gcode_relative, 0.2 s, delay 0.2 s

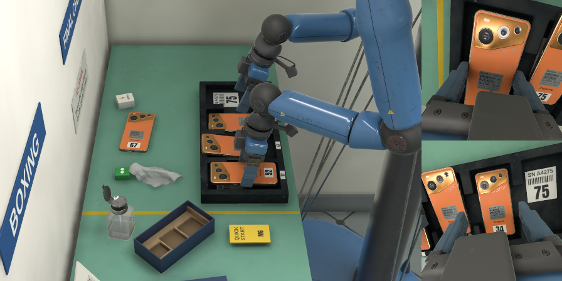R 335 -43 912, 33 9 -94, 25 -97 0, 88. L 280 171 848, 15 4 -99, 25 -97 0, 78. Base. Camera 106 1387 1965, 16 -75 -64, -97 -23 2

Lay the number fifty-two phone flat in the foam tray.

T2 G91 G1 X-0.1 Y0.1 Z-2.7 A0.0 B0.0 C0.0 S67.8
